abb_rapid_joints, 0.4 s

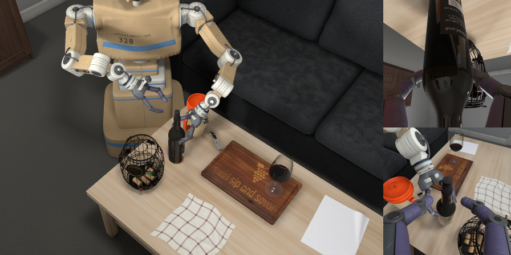R joints 92 3 -47 67 -70 -13 160, 554 91 364, 28 77 -58, 94 -35 -1, 44, tips 0 -31 146, 0 30 147. L joints 78 32 -58 66 -67 6 -45, 574 155 181, 24 -67 -71, 94 34 0, 68, tips 0 44 146, 0 -41 146. Torso joints 207. Camera 1699 46 1604, -63 10 -77, 10 99 4
T_ROB_R: MoveAbsJ [91.6,2.6,-46.9,67.1,-70.2,-12.9,159.7], vmax, fine, tool0;
T_ROB_R: g_MoveTo 43.9;
T_ROB_R: Set_thumb [0.0,-30.5,146.0];
T_ROB_R: Set_index [0.0,30.0,146.5];
T_ROB_L: MoveAbsJ [78.4,32.4,-57.7,66.4,-67.0,5.9,-45.4], vmax, fine, tool0;
T_ROB_L: g_MoveTo 68.4;
T_ROB_L: Set_thumb [0.0,43.7,145.6];
T_ROB_L: Set_index [0.0,-41.3,146.1];
Set_torso [207.4];

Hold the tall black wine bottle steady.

T_ROB_R: MoveAbsJ [92.6,-5.2,-50.9,53.0,-62.5,-11.6,151.7], vmax, fine, tool0;
T_ROB_R: g_MoveTo 44.4;
T_ROB_R: Set_thumb [0.0,-31.0,146.3];
T_ROB_R: Set_index [0.0,29.9,146.9];
T_ROB_L: MoveAbsJ [78.4,32.5,-57.6,66.5,-67.0,5.8,-45.2], vmax, fine, tool0;
T_ROB_L: g_MoveTo 53.9;
T_ROB_L: Set_thumb [0.0,7.8,136.0];
T_ROB_L: Set_index [0.0,10.0,126.2];
